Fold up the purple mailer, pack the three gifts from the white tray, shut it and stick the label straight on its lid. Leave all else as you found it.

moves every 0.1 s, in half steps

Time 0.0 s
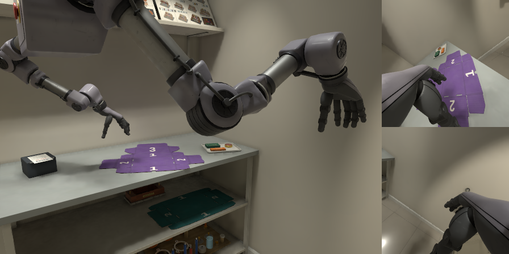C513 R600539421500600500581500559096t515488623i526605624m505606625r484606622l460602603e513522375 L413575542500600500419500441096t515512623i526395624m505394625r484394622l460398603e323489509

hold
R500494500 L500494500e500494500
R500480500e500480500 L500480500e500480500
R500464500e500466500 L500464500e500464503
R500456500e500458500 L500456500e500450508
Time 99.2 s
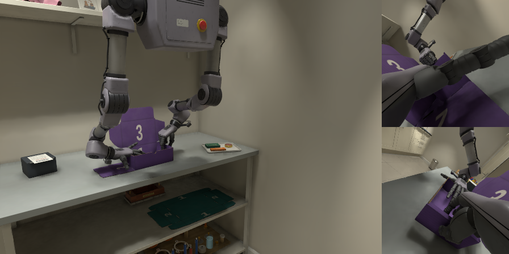C513 R468607584492600495423491437003t516537623i522564624m505546561r488543556l472540551e523529540 L429621555534588534428548449096t622499532i528373613m505368618r482373612l452363554e430530489

hold
hold
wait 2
R499508493
R500504494
R500502494 L509514486497500497500
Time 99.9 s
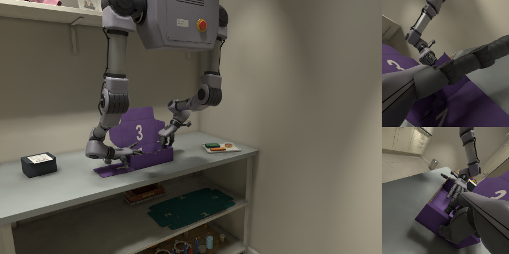C513 R468607584492600495423491437002t515537623i522563624m505546562r488543556l472540551e523529540 L429621555534588534428548449096t622499532i528373613m505368618r482373612l452363554e430530489

R499500493i499494499 L512516483493500493500
R499500493i499491498 L514518480493500490500
Ri499489497 L513518479492500491500
Ri499489497
Ri499492497 L510518482
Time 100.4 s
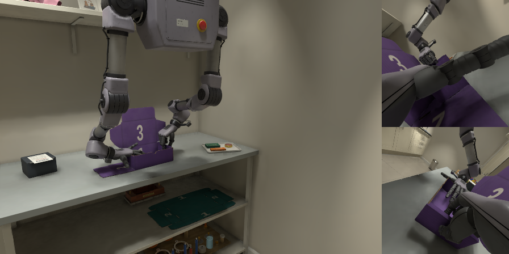C513 R468606584492600494423491437000t515537623i521557624m505546562r488543556l472540551e523529540 L430621553538588529430548447096t622499532i528373613m505368618r482373612l452363553e430530490

Ri500495497
L509518483
Rt500498501i501504502m500498512r501497510l501497509
R499506493t500502500i500500501m500498511r500497509l501497508
R499512493t501507498i500495499m500500506r500499504l500499503
R499518493t500510497i499490497m500502500r500500497l500500498
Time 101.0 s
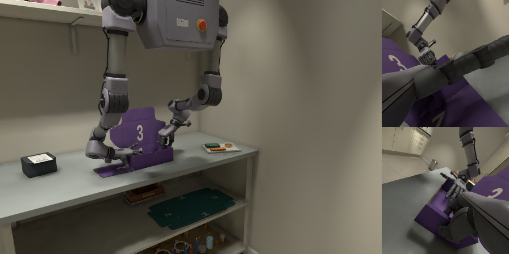C513 R468606584492599494423490437000t516536624i521559625m505544566r489541563l473538557e523529540 L430621553538588529430548447096t622499532i528373613m505368618r482373612l452363553e430530490

R500522492m500501499r500500497
R501524493t500510497m500500499r500500497l500500498
R501526493t501511497m500500499r500501497l500500498
R501526493l500501498
R503528494r500501498l500501498
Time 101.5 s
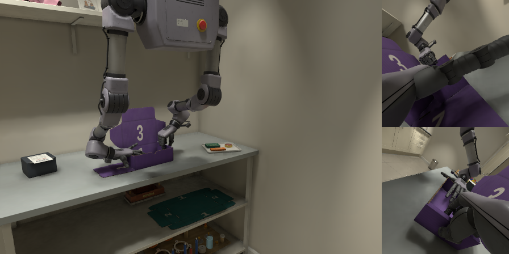C513 R467607583492600495423490437002t515533624i521556624m505546561r488541558l473538554e523529540 L430621553538588529430548447096t622499532i528373613m505368618r482373612l452363553e430530490

hold
R504528496m500499502r500501498l500501498
hold
hold
hold
R507518496493500501500t501507498i500498499m500500501
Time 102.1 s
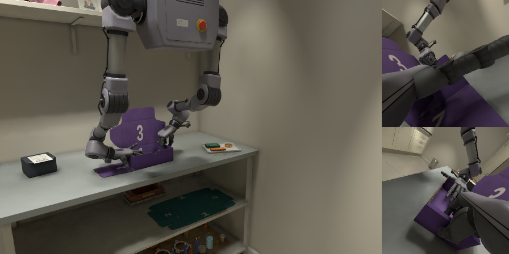C513 R467607583492600495423491437003t515533625i521555624m505546560r488542556l472539551e523529540 L430621553538588529430548447096t622499532i528373613m505368618r482373612l452363553e430530490

R507508496493500504500t500501500i500500501
R506500494491500506500t500501500i500499500
R506492494489500508500t500501500i500499500
R504492496491500508500
R503496497494500506500t501502499r500500501l500500501
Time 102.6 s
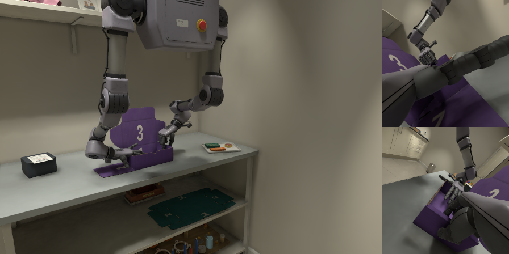C513 R467606583487599490423483438007t515530625i521558625m505546561r488542556l472539551e526530542 L430621553538588529430548447096t622499532i528373613m505368618r482373612l452363553e430530490

R503500497m500500501
Ri500497498
R504506496t501504499
R503510497i500496498
R503510497t500505499i500501500m500497512r500498509l500498507
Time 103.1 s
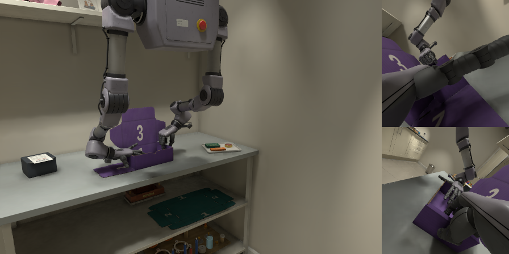C513 R467607583486598489424482438006t515530625i521557624m505546562r488542557l473539553e526530543 L430621553538588529430548447096t622499532i528373613m505368618r482373612l452363553e430530490

R504508496t501512497i500495499m500497510r500498508l500499506
R504510496t501520494i499486495m500499507r500499503l500500502
Rt502525491i498478490m500501501r500500497l500500498
Rt502520492i499486493m500501499l500500498
Rt501516495i499491497m500500498r500500497l500500498
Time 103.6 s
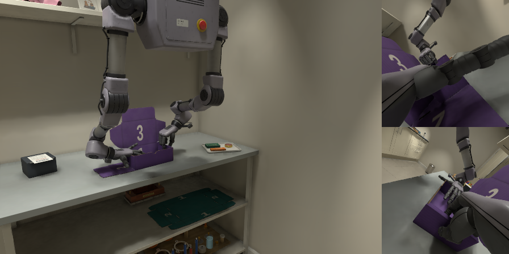C513 R467607583486598490424482438000t515534624i521553623m505546565r489540561l473538556e526530543 L430621553538588529430548447096t622499532i528373613m505368618r482373612l452363553e430530490

Rt501511497i500496499r500501497l500500498
R501508493t501506498i500498499m500499500r500500499l500500499
R501504493t500501500i500499500m500500501r500500502l500500501
R501500493t500500499i500500499 L510516482499498496500
R500498492t500500499 L512512480496498493500
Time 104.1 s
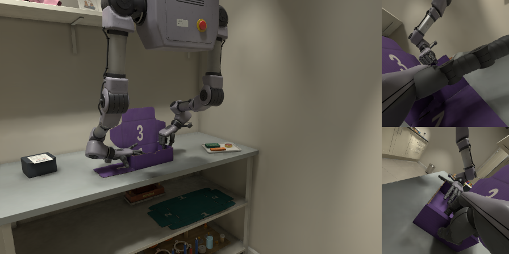C513 R467606583486598489424482438004t515531624i521555624m505546565r489541561l473538555e526530543 L430621553539588528431548446096t622499532i528373613m505368618r482373612l452363553e430530490

R501498493t500500499i500500499 L513510479492500491500
Rt500502500 L513508482490500490500
L513508485493498493500
Rt501504500 L509510489497498494500
Rt501505499
